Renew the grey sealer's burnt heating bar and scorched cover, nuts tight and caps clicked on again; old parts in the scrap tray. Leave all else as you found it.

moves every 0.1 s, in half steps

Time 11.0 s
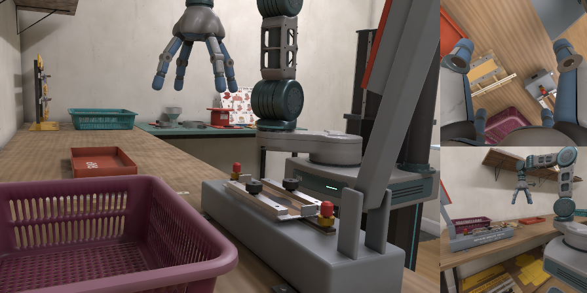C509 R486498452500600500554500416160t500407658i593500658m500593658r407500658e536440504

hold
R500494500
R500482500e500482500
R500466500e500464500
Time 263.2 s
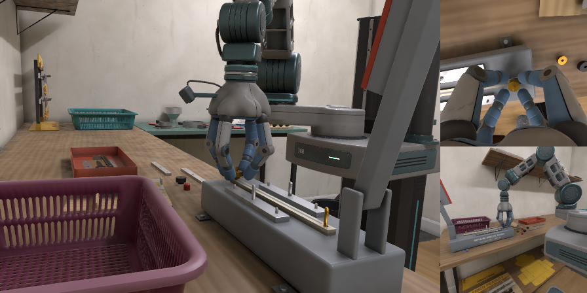C509 R507537416500600500553500585028t500476657i523500657m500523657r476500657e527432473

hold
R500500500500502500500t500504500i496500500m500495500r504500500
R500500500500504500500t500505500i496500500m500495500r504500500
R500500500500508500500i496500500m500495500r504500500
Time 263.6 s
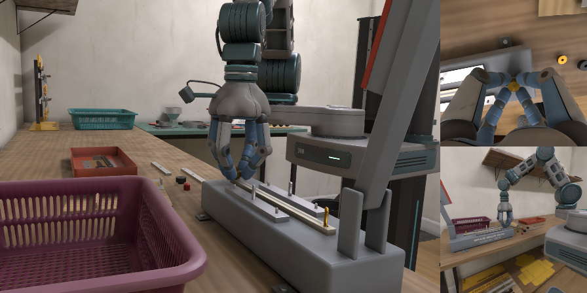C509 R507537416500600500555500584017t500482658i519500657m500518658r481500657e527432473

R500500500500516500500t500502500i495500500m500499500r504500500
R500500500500530500500i499500499m500497498r501500499
R500500500500560500500t500506497i492500496m500490495r507500496
R500502500500590500500t500510495i486500492m500483491r514500492
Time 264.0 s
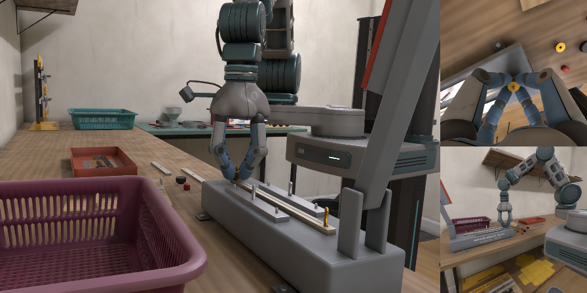C509 R507537416500600500580500561015t500483657i518500657m500517658r483500657e527432473

R500500500500606500500t500513493i482500490m500480489r518500490
R500500500500610500500t500512494m500482490r517500491e500504502
R500500500500610500500
R500498500500608500500i484500492r516500492
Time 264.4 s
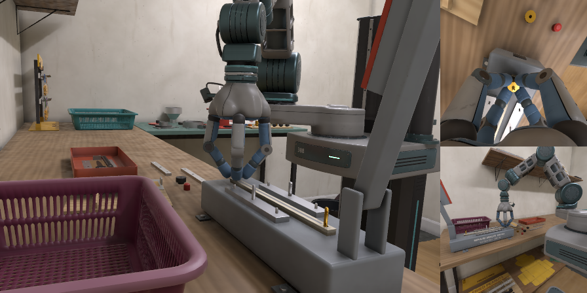C509 R507537416500600500599500484013t500484657i516500656m500516657r484500656e527432473

R500498500500608500500
R500498500500610500500
R500500500500610500500
R500500500500608500500
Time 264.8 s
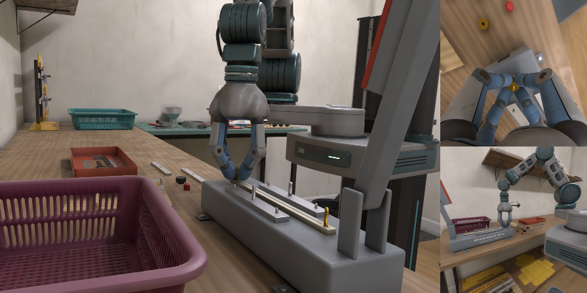C509 R507537416500600500556500417013t500484657i516500657m500516657r484500656e527432473

R500498500500608500500
R500500500500610500500e500502500
R500500500500610500500
R500498500500608500500
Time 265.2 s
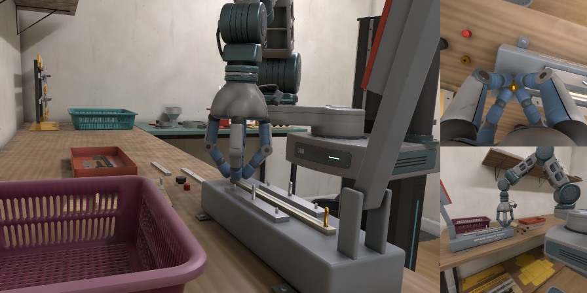C509 R507537416499600500478500402013t500484657i516500657m500516657r484500657e527432473

R500500500500608498500
R500500500498610500500
R500500500498610500500e499502504
R500500500500608500500
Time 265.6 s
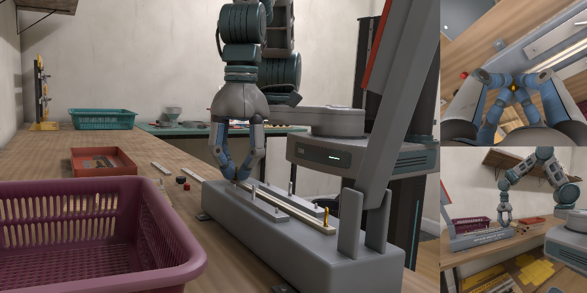C509 R507537416500600500414500449013t500484657i516500657m500516657r484500657e527431473

R500500500500608500500
R500500500500610500500
R500500500500610500500
R500500500500608500500
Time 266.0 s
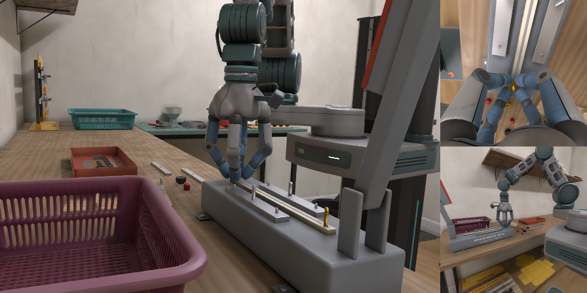C509 R507537416500600500404500528013t500484657i516500657m500516657r484500657e527431472

R500500500500608500500
R500500500500610500500e499504504
R500500500500610500500
R500500500498608500500
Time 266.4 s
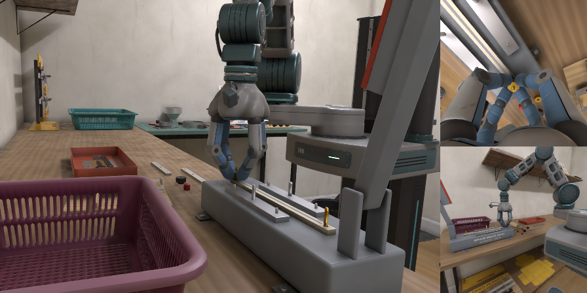C509 R507537416500600500455500589013t500484657i516500657m500516657r484500657e527431472

R500500500500608500500
R500500500500602500500
R500500500500564500500
hold
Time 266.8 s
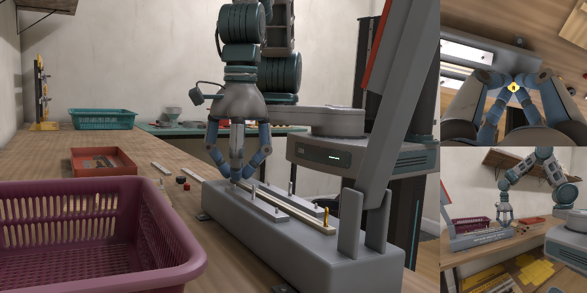C509 R507537416500600500511500599013t500484657i516500657m500516657r484500657e527430472

R500500500500504500500
hold
hold
R500500500500494500500t500508496i488500494m500487494r512500494
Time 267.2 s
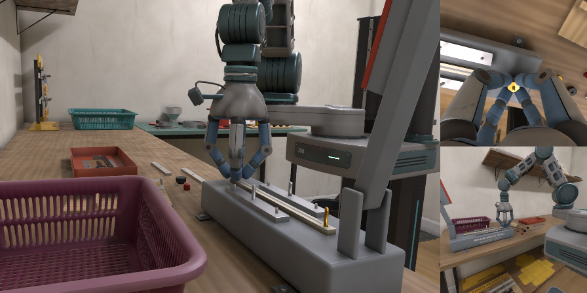C509 R507537416500600500512500599013t500484657i516500657m500516657r484500657e527430472

R500500500500490500500t500503499i496500498m500495498r504500498
R500500500500480500500t500499500i501500500m500501500r499500500
R500500500500464500500t500497500i503500500m500503500r497500500
R500500500500434500500t500495500i504500500m500504500r496500500
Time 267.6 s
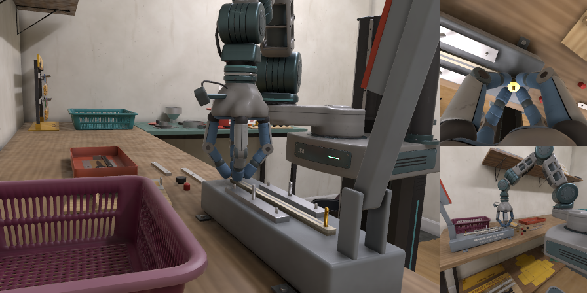C509 R507537416500600500490500599019t500481657i519500657m500519658r481500657e527430472

R500500500500406500500
R500500500500394500500t500498500m500503500
R500500500500392500500t500499500i502500500m500503500r498500500
R500500500500392500500t500499500i502500500
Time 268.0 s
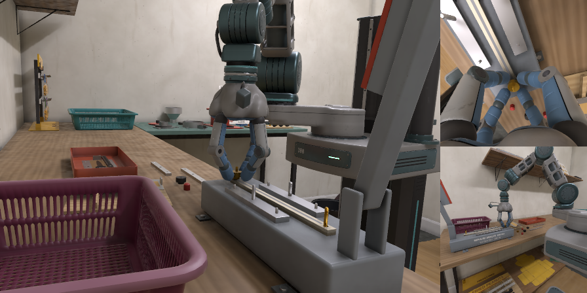C509 R507537416500600500429500571025t500478657i521500657m500522658r479500657e527430472

R500500500500392500500r498500500e500506508
R500500500500392500500
R500498502500392500500
R500500498500392500500
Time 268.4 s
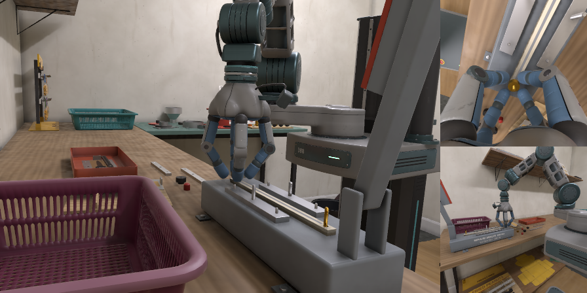C509 R507537416500600500401500487027t500477657i523500657m500523658r477500657e527431472

R500500498500392500500
R500500500500392500500
R500500502500392500500
R500500500500392500500
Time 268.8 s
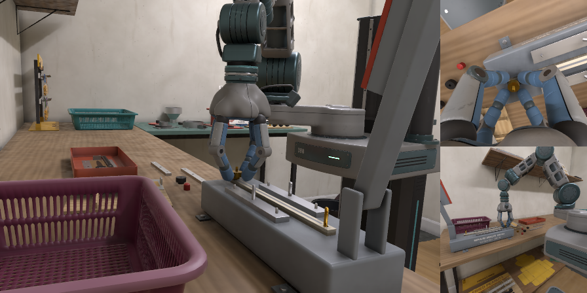C509 R507537416500600500441500419027t500477657i523500657m500523658r477500657e527431473

R500498500500390500500
R500498500500390500500
R500500500500392500500e499508504
R500500500500392500500
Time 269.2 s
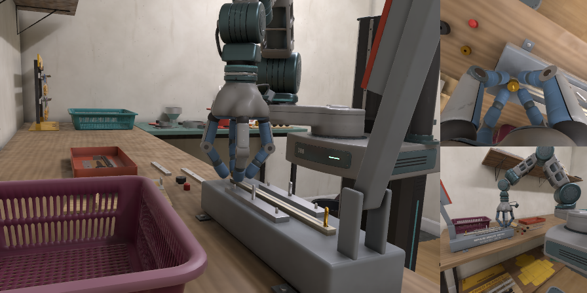C509 R507537416500600500508500400027t500477657i523500657m500523658r477500657e527432473

R500500500500392500500
R500500498500392500500
R500500500500392502500
R500498500500392502500
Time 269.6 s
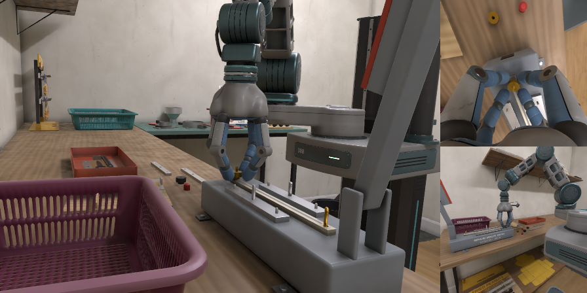C509 R507537416500600500584500445027t500477657i523500657m500523658r477500657e527432473

R500498500500392500500
R500500500500392500500
R500500500500392500500
R500500500500392500500
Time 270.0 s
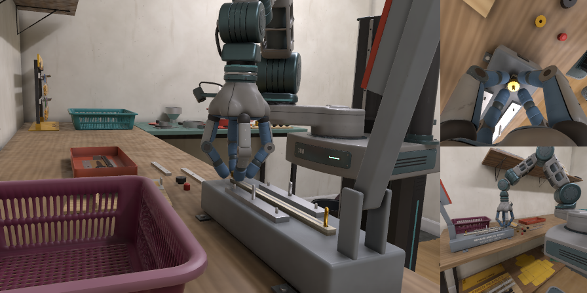C509 R507537416500600500597500523027t500477657i523500657m500523658r477500657e527432473

R500500500500392500500e501506506
R500500500500392502500
R500500502500400502500
R500500500500436500500
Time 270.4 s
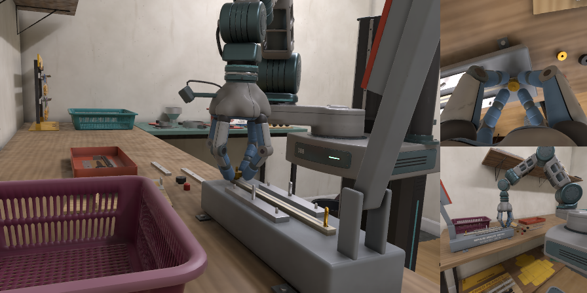C509 R507537416500600500556500583027t500477657i523500657m500523658r477500657e527433473

hold
hold
R500500500500500500500
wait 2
R500500500500502500500t500504500i496500500m500495499r504500500
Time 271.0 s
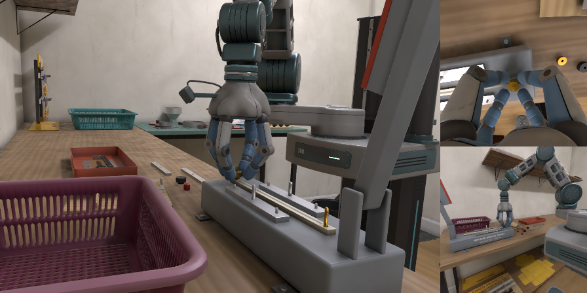C509 R507537416500600500552500585027t500477657i523500657m500523658r477500657e527433474

Rm500495499
R500500500500504500500t500505500i496500500m500495500
R500500500500508500500t500505500i496500500m500496500r504500500
R500500500500516500500t500505500i496500500m500496500r504500500
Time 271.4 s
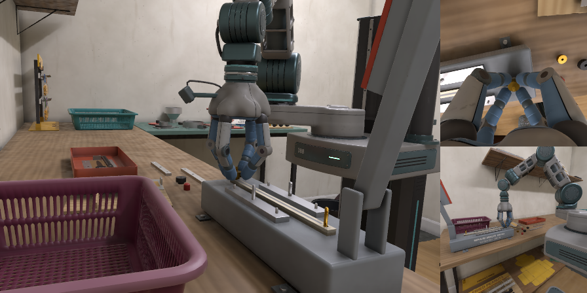C509 R507537416500600500556500583017t500482658i519500657m500519658r481500657e527433473

R500500500500530500500t500499500i501500500m500501500
R500500500500562500500t500503498i497500498m500496498r502500499
R500500500500592500500t500508496i490500495m500489494r509500495
R500500502500606500500t500512494i483500491m500482491r515500492
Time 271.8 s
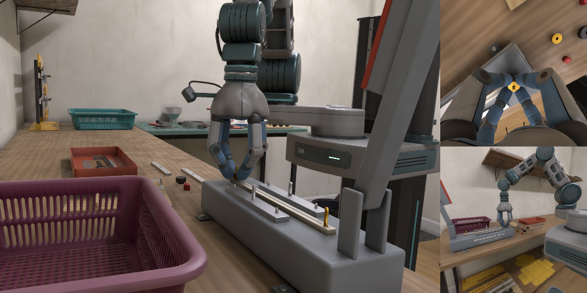C509 R507537416500600500590500544014t500484657i517500657m500517657r483500656e527432473

R500500500500608500500t500512494i482500491m500482491r516500491
R502500500500608500500
R502498500500610500500i484500492e500504500
R500498500500610500500
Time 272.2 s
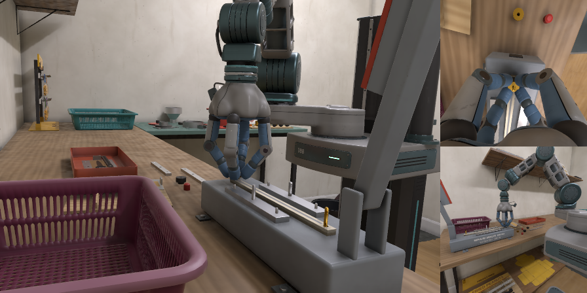C509 R507537416500600500593500464013t500484657i516500656m500516657r484500656e527432473

R500500500500608500500r515500492
R500500500500608500500
R500498500500610500500
R500500500500610500500
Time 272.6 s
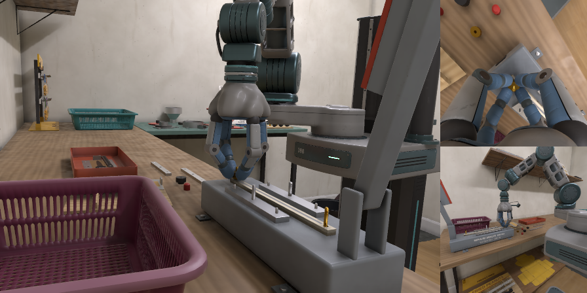C509 R507537416500600500547500412013t500484657i516500656m500516657r484500656e527432473

R500500500500608500500
R500500500500608500500e500504502
R500500500500610500500
R500500500498610500500
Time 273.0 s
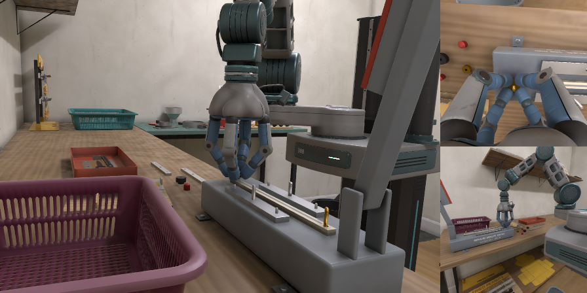C509 R507537416500600500459500409013t500484657i516500656m500516657r484500656e527432473

R500500500498610500500
R500500500500608500500
R500500500500608500500
R500500500500610500500
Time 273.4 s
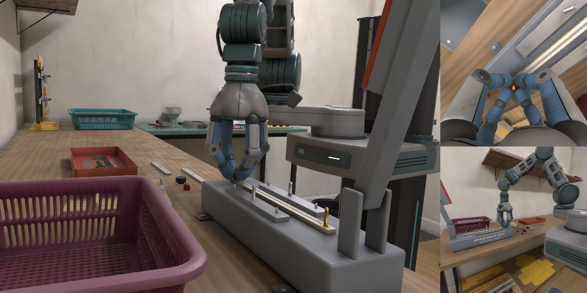C509 R507537416500600500405500467013t500484657i516500656m500516657r484500656e527431472

R500500500500610500500
R500500500500608500500e500504502
R500500500500608500500
R500500500500610500500
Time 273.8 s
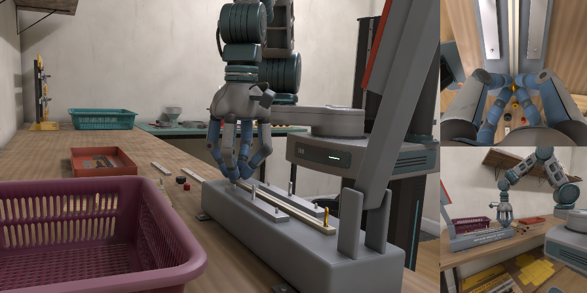C509 R507537416500600500411500546013t500484657i516500657m500516657r484500656e527431472

R500500500500610500500
R500500500498610500500
R500500500498608500500
R500500500500608500500
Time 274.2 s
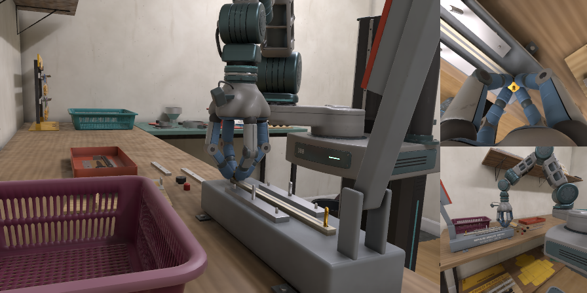C509 R507537416500600500473500596013t500484657i516500657m500516657r484500656e527430472

R500500500502602500500
R500500500500564500500
R500500500500524500500
hold
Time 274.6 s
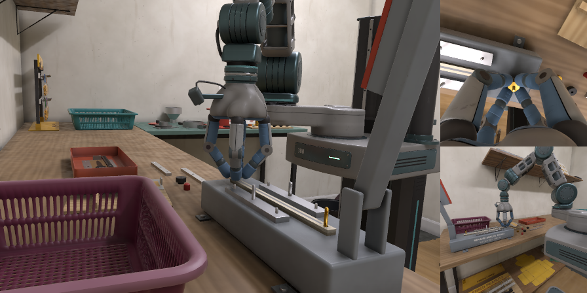C509 R507537416500600500512500599013t500484657i516500657m500516657r484500656e527430471

hold
R500500500500494500500t500508496i488500494m500487493r511500494
R500500500500490500500t500503499i496500498m500496498r504500498
R500500500500480500500t500499500i501500500m500501500r499500500e499506506
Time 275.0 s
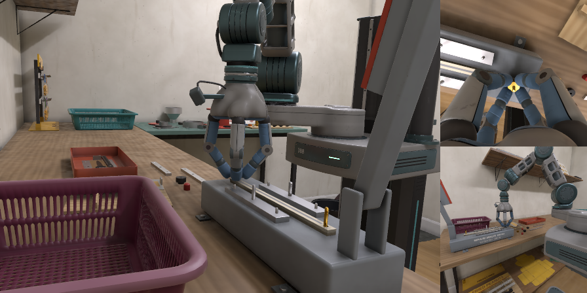C509 R507537416500600500509500600014t500484657i516500657m500517657r484500656e527430471

R500500500500464500500t500497500i503500500m500503500r497500500
R500500502500434500500t500495500i504500500m500504500r495500500
R500500500500406500500
R500500500500394500500t500497500r498500500
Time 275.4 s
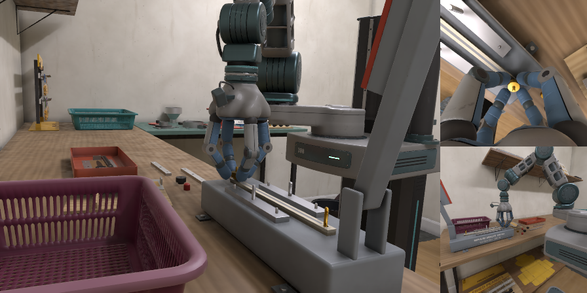C509 R507537416500600500454500589023t500479657i521500657m500521657r479500656e527431472

R500500500500392500500t500498500i502500500m500502500r499500500
R500500500500392500500i502500500m500502500r499500500
R500500500500392498500t500499500r498500501
R500498500500392498500
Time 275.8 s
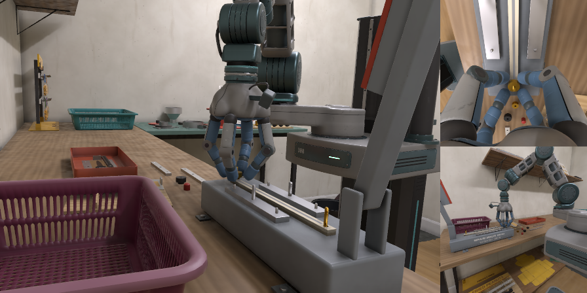C509 R507537416500600500404500528026t500477657i523500657m500523657r477500657e527431472

R500500500500392500500
R500500500500392500500e501506506
R500500500500392500500
R500500502500392500500
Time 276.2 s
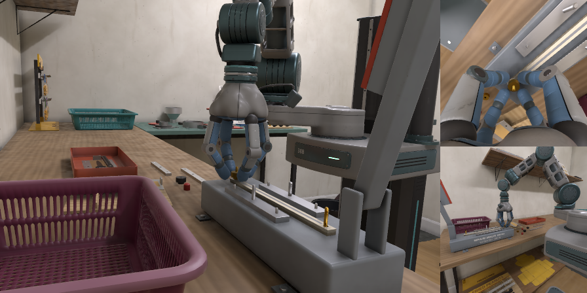C509 R507537416500600500414500450027t500477657i523500657m500523657r477500657e527432473

R500500500500392500500
R500500500500392500500
R500500500500390500500t500499500
R500500500500392500500
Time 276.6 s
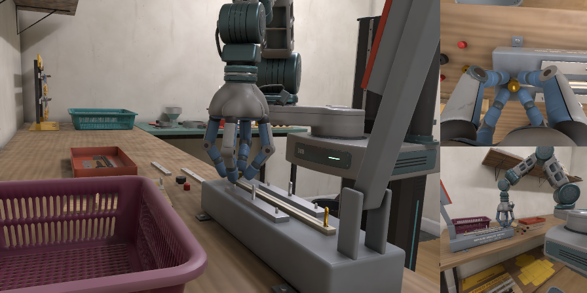C509 R507537416500600500478500403027t500477657i523500657m500523657r477500657e527431473

R500498500500392500500
R500498500500392500500
R500500498500392500500
R500500498500392500500e501504506
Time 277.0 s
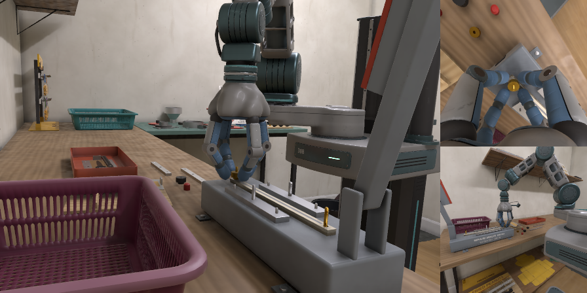C509 R507537416500600500555500416028t500476657i523500657m500523657r477500657e527431473

R500500500500392502500
R500500502500392502500
R500500500500392500500
R500500500500392500500
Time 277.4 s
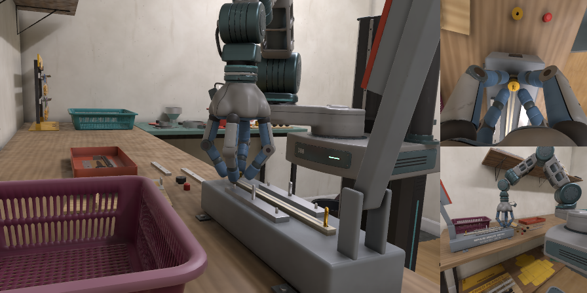C509 R507537416500600500598500482028t500476657i523500657m500523657r477500657e527432473

R500498502500392500500
R500498500500392500500
R500500498500392500500
R500500500500392500500
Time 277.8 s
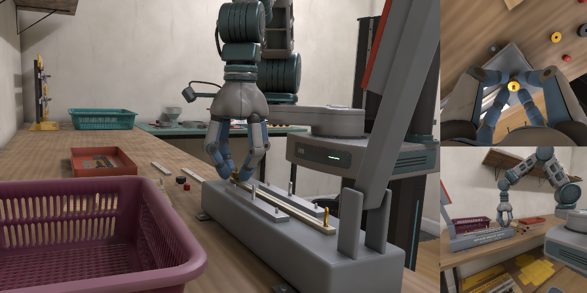C509 R507537416500600500581500559028t500476657i523500657m500523657r477500657e527432473

R500500500500398500500e501508506
R500500500500436500500
hold
hold
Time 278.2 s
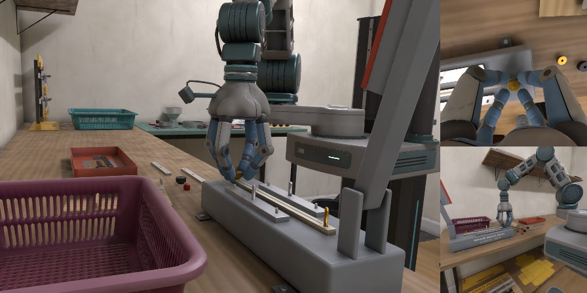C509 R507537416500600500553499585028t500476657i523500657m500523657r477500657e527433474

hold
Rt500504500i496500500m500496500r505500500
hold
R500500500500504500500t500504500m500496500r505500500
R500500500500508500500t500504500i496500500m500495500r505500500
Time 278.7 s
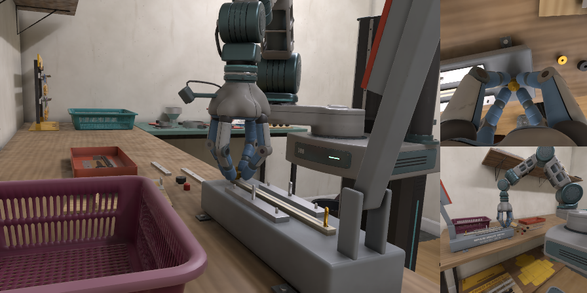C509 R507537416500600500554500584021t500480657i519500657m500520657r481500657e527433474

R500500500500516500500t500504500i496500500r505500500
R500500500500530500500t500504500i501500500m500498500r500500499
R500500500500560500500t500502499i496500498m500496498r505500497
R500500502500592500500t500506497i489500495m500489494r512500494
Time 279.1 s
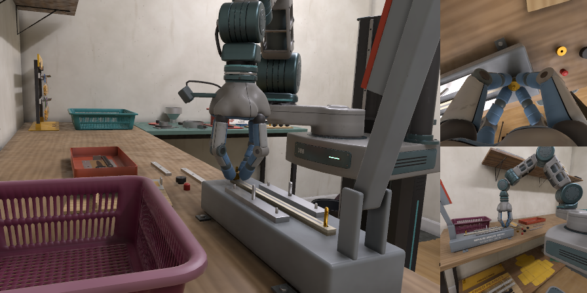C509 R507537416500600500574500568016t500483658i519500657m500518658r483500657e527433473

R500500502500606500500t500509494i483500491m500482490r518500491
R500500500500608500500t500510494
R500500500500608500500r517500491
R500498500500610500500
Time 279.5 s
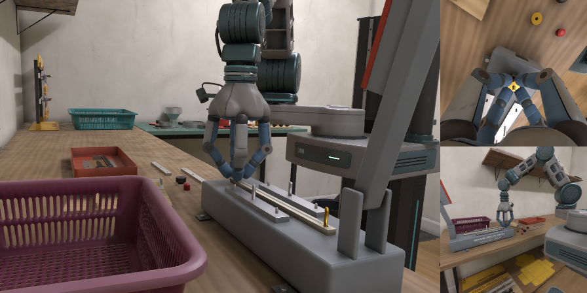C509 R507537416500600500600500494013t500484656i516500656m500516657r484500657e527432473

R500498500500610500500
R500498500502608500500
R500498500502608500500e502502502
R502500500500610500500
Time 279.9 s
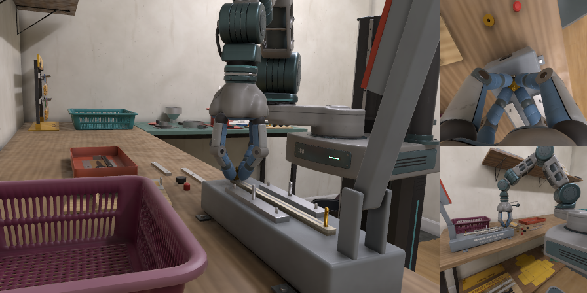C509 R507537416500600500564500423013t500484656i517500656m500516657r485500657e527432473

R502498500498610500500
R500498500500608500500
R502498500500608500500
R502500500500608500500
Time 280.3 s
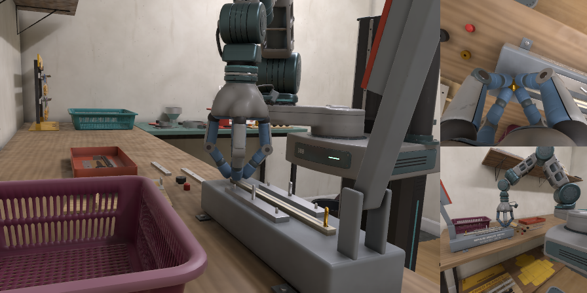C509 R507537416500600500498500400013t500484656i516500656m500516657r484500657e527431473

R500500500500608498500
R500498500500610498500e498502502
R500498500500610500500
R500500500500608500500
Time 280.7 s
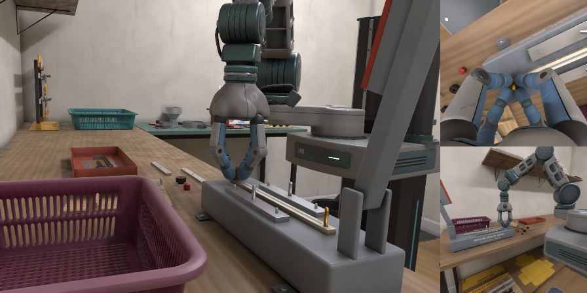C509 R507537416500600500420500441013t500484656i517500656m500516657r485500657e527432473

R500500500500608500500
R500498500500610500500
R500500500500610500500
R500500500500608500500e499504504
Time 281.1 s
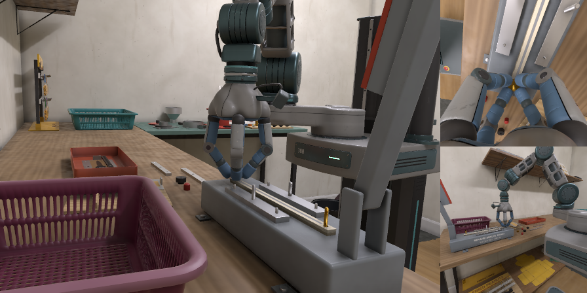C509 R507537416500600500402500518013t500484656i516500656m500516657r485500657e527431472

R500498500500608500500
R500500500500610502500
R500500498500610502500
R500498500498608500500
